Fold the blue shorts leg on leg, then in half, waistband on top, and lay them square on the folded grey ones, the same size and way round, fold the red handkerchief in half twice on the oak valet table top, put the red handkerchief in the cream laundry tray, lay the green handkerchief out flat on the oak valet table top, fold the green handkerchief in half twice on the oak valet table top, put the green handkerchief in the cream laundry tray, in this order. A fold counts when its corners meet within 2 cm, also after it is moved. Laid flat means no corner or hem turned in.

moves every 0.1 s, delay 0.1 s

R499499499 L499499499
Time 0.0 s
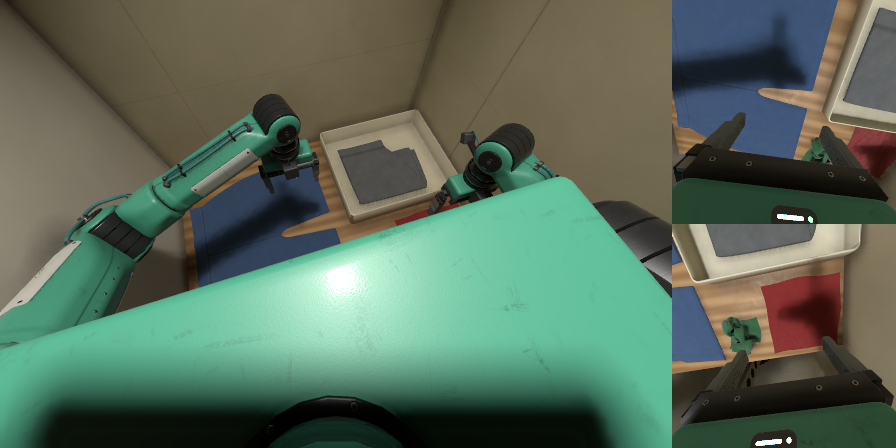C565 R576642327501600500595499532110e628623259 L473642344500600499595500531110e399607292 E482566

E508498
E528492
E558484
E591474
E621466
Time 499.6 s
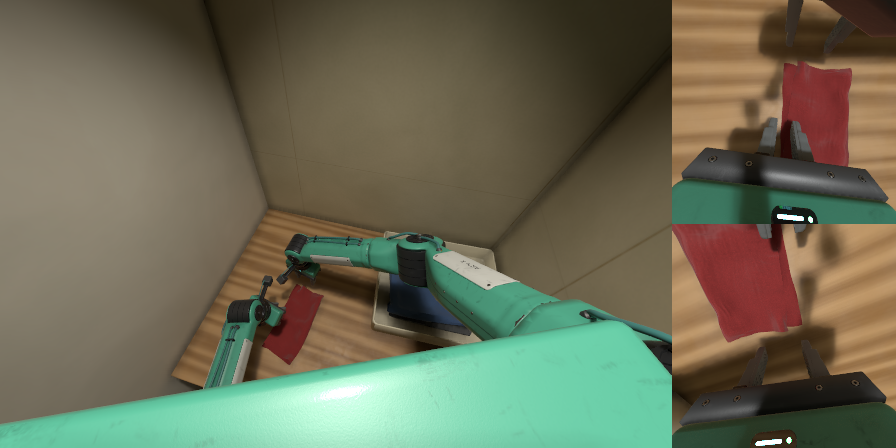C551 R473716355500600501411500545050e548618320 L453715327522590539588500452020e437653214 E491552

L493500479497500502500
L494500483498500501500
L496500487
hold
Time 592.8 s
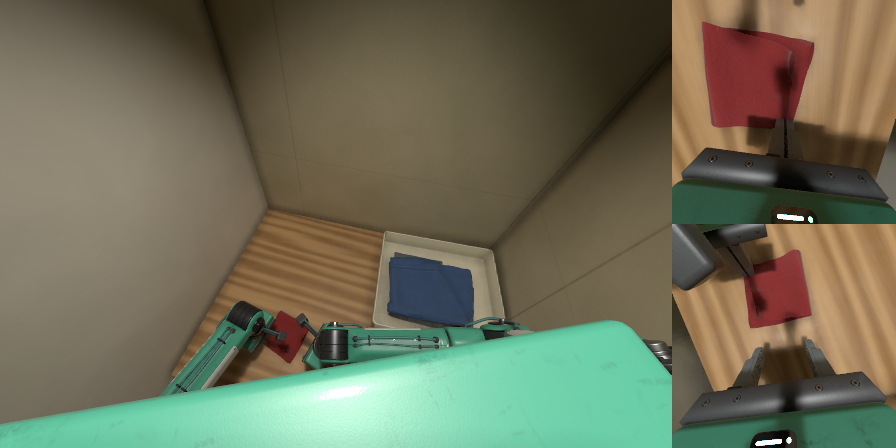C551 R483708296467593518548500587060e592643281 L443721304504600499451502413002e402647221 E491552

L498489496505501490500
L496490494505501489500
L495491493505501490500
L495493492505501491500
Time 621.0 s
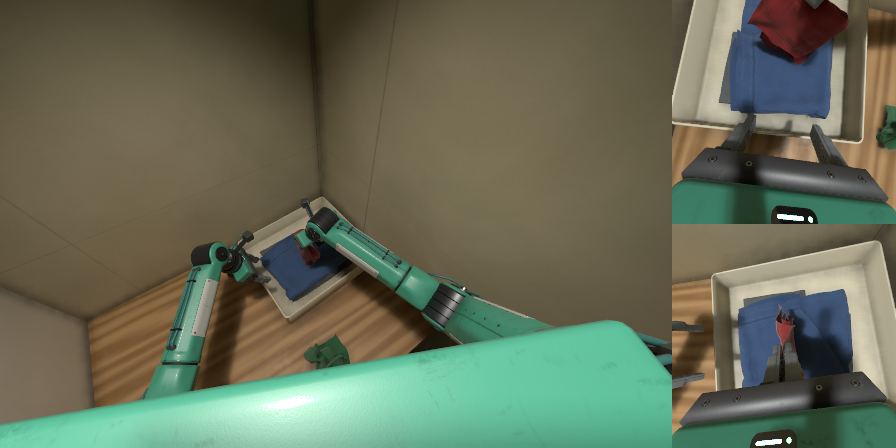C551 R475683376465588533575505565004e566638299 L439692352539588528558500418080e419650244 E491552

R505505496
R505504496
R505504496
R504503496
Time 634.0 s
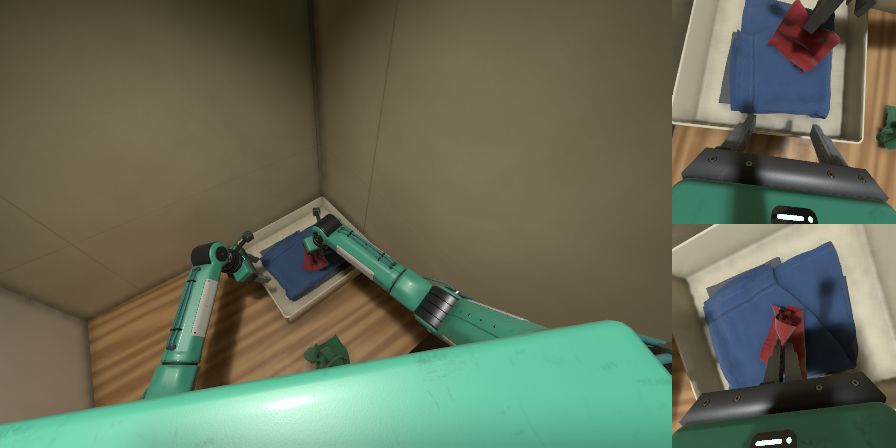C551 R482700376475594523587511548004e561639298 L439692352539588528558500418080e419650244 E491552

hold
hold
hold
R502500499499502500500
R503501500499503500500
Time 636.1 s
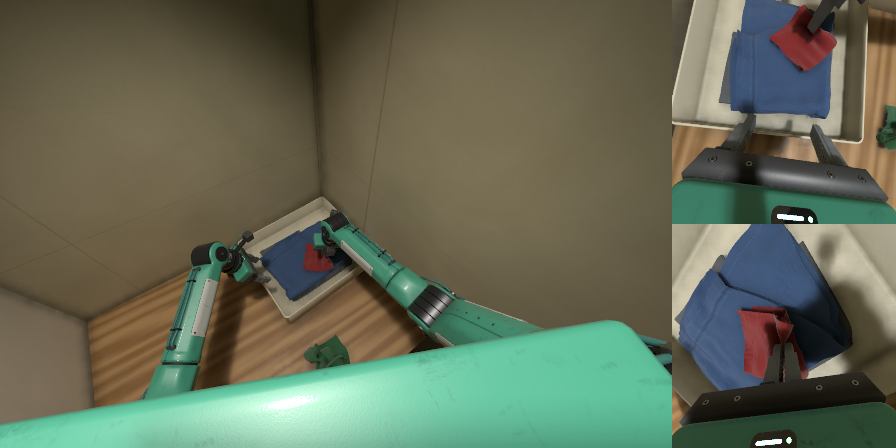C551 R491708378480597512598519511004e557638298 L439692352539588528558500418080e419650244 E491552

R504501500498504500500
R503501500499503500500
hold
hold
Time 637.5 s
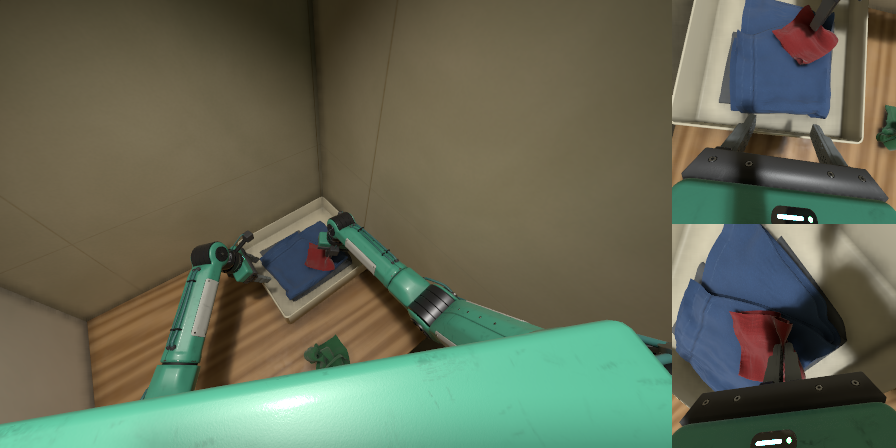C551 R494710378478597508598522501004e558638298 L439691352539588528558500418080e419650244 E491552

R503500499
hold
hold
R500499499500500501500
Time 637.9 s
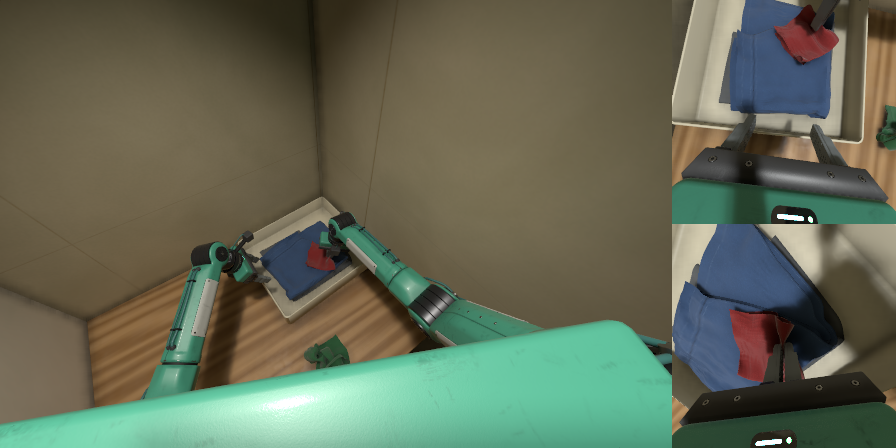C551 R495710378479597508598521500004e558638298 L439692352539588528558500418080e419650244 E491552

hold
R501499499
hold
R500498499500499500500
R500497499500498500500
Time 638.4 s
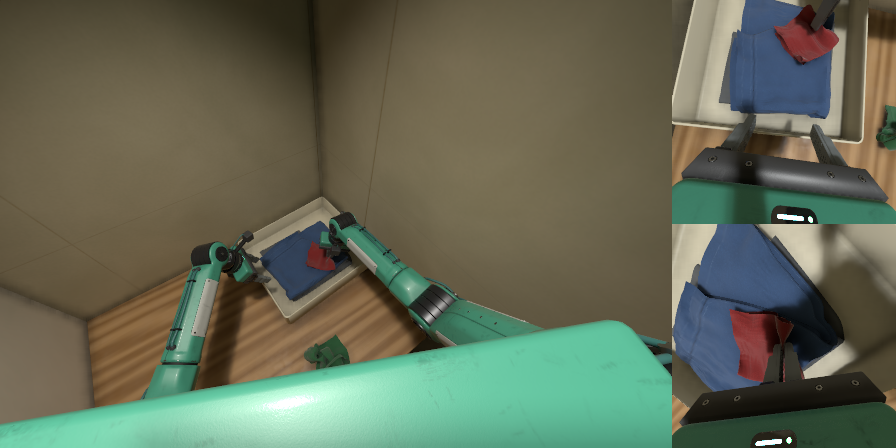C551 R495710378478597508598522500004e558638298 L439691352539588528558500418080e419650244 E491552

R500496499500497500500
R500495498500497500500
R499495498501497500500
hold
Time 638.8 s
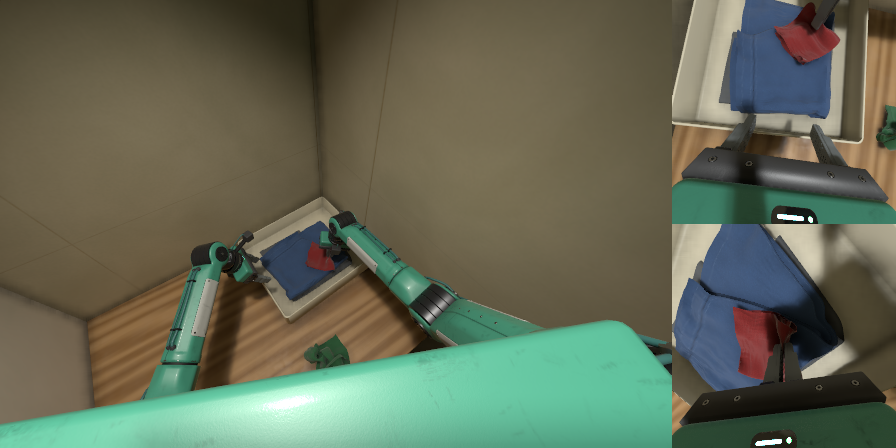C551 R495709378478597507597522503004e558638298 L439692352539588528558500418080e419650244 E491552

R501498499500499500500
R501499499
hold
hold
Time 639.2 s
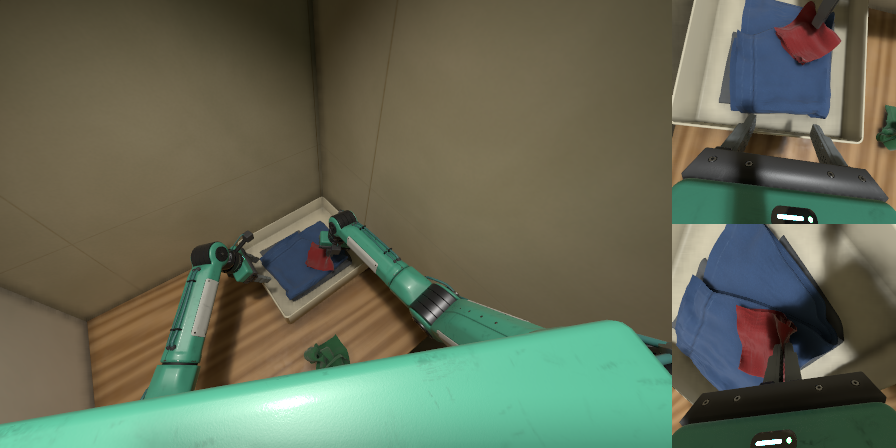C551 R495709378478597507597522505004e559638298 L439691352539588528558500418080e419650244 E491552

R501499499500500500510
R502499499500500500513
R504499500
R505499500500500500507
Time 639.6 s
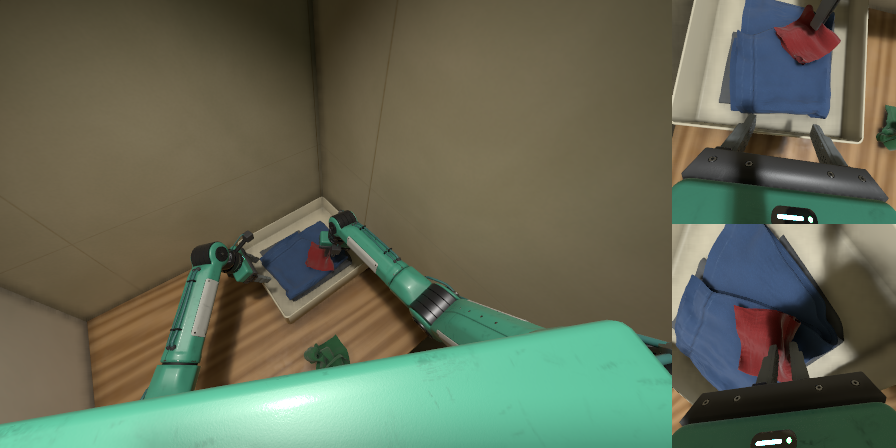C551 R495709378478597507597522505017e559638298 L439691352539588528558500418080e419650244 E491552

R505500499
R504500499500500500507
R505499499
R505499499500500500505
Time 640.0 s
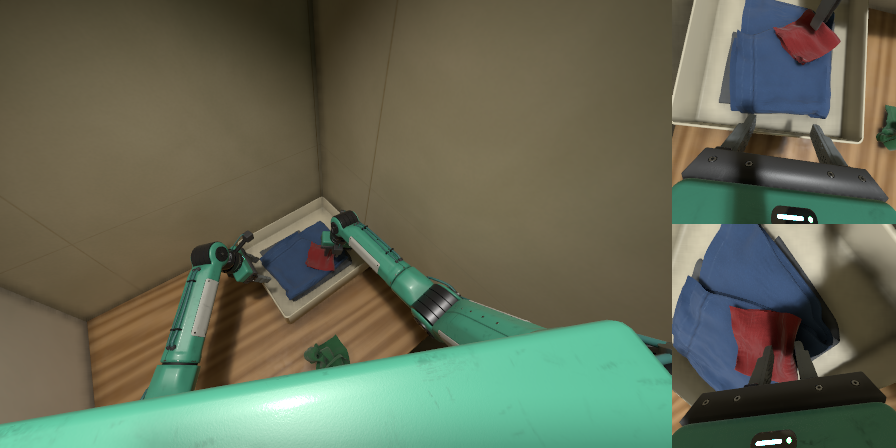C551 R497709378478597507597522505031e560638298 L439691352539588528558500418080e419650244 E491552

R505500499
hold
R503499499
R502499499
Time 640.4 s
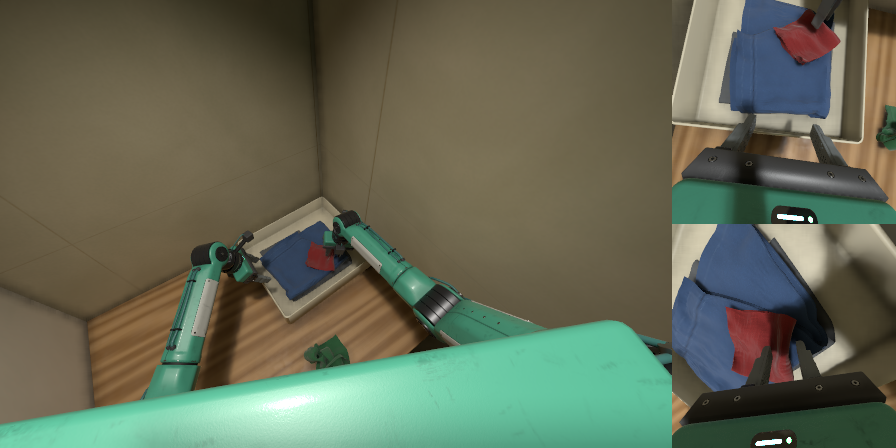C551 R498709378478597506597522505036e561639298 L439691352539588528558500418080e419650244 E491552

hold
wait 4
R500498499
hold
hold
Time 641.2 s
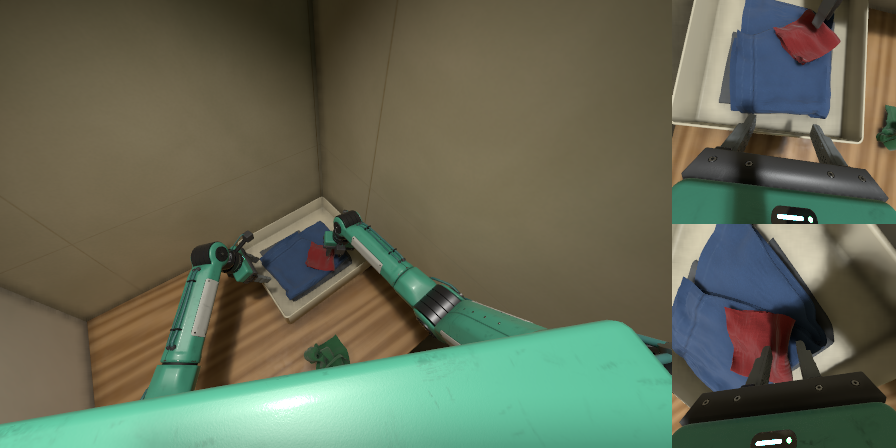C551 R499709378478597506597522505036e561639298 L439691352539588528558500418080e419650244 E491552

hold
R501492499 L502499501
R501484499 L504499503
R502478499 L506499506
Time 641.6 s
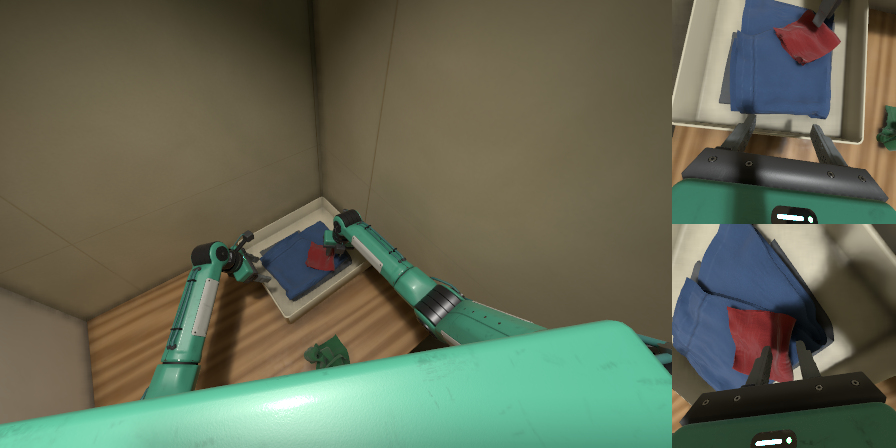C551 R499707378478597507597522505036e561639298 L440692353539588528558500418080e419650244 E491552

R502474498 L509499509
R502473494501498498500 L513499514500499499500
R502474490501497497500 L517501519501499499500
R500478486501496496500 L519503522501499499500e517497522
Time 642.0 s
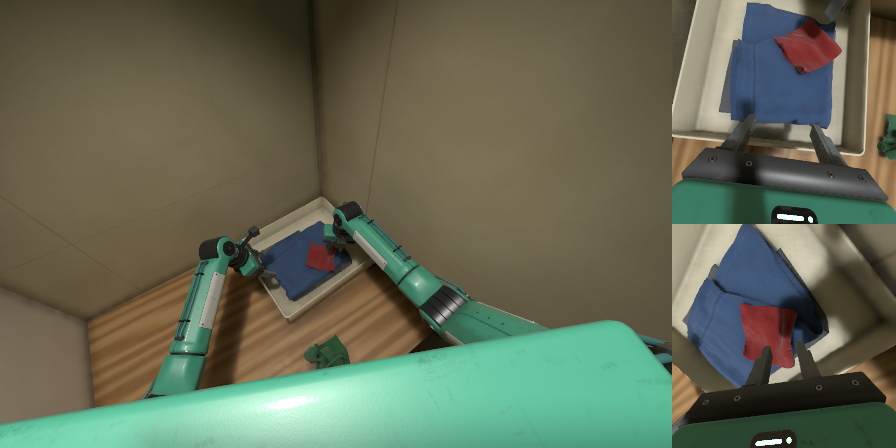C551 R499695376480598507598520508036e565639297 L445692359540587528558500419080e422649250 E491552

R499482483501496496500 L520504523501498499500
R498486479501496497500 L521505523501498498500
R499489478501496497500 L520507523502498498500
R498492477501496497500e507503494 L519507523502498499500
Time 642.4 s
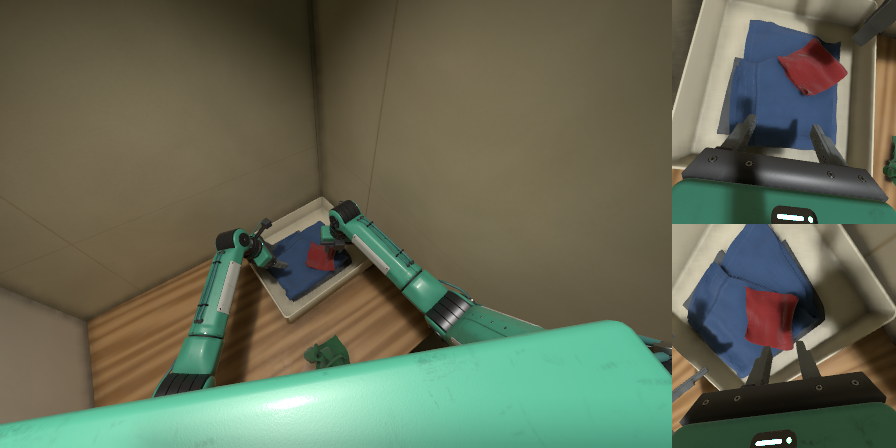C551 R499690370484598508598515513036e567640295 L452694368541586530560499420080e427648257 E491552

R497494476501496497500 L520507522501498499500
R498495475502495497500 L520507522502498498500
R499497474502494497500 L520508522502498498500
R498497473503494497500 L520509521502498498500
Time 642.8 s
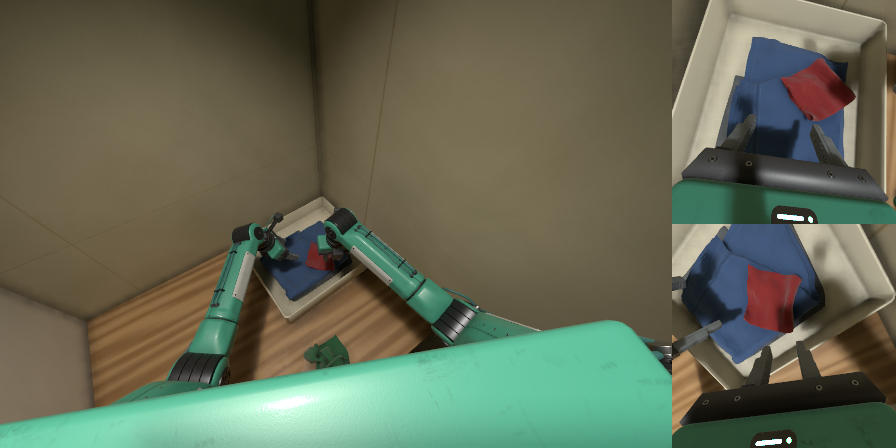C551 R498687359488599510597510521036e571643290 L461699379542584533563499422080e434644268 E491552

R497498471502494498500 L520509520502498498500
R498498473502495498500 L517510517502498498500
R499499475502495498500 L515509515502498498500
R499499481 L511506511
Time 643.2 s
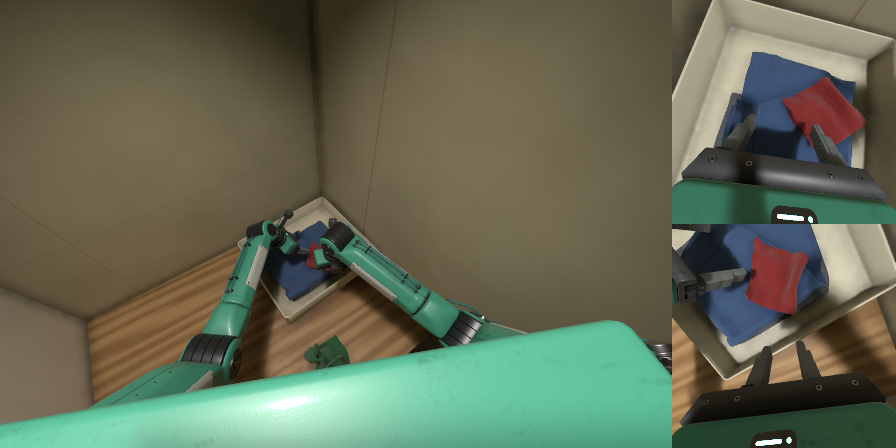C551 R497686348490599512596506529036e575645284 L468703387544582537565499424080e439641275 E491552

R499500485501498499500 L509504508501499499500
R499499492
R499499497 L501500500
R499499499500499500500
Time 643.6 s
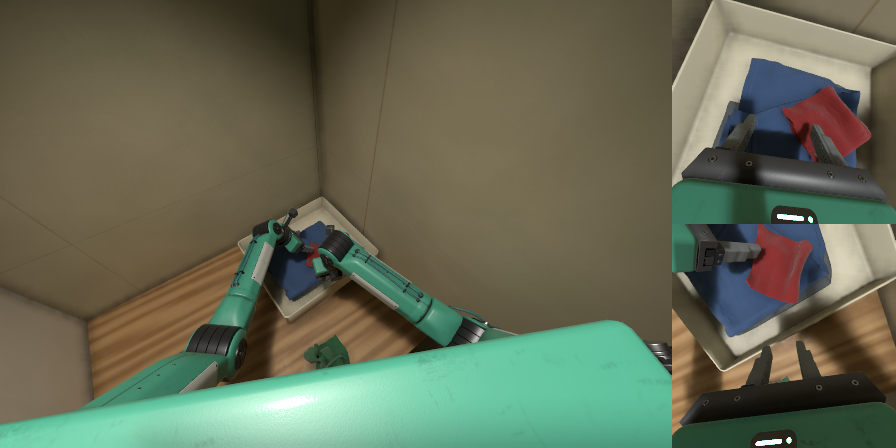C551 R497687344491599513595505530036e575646282 L471705390544581538565499424080e441639278 E491552

hold
R500499499500500500500
L500499500
L497499504501499499500
L493499509503498498500
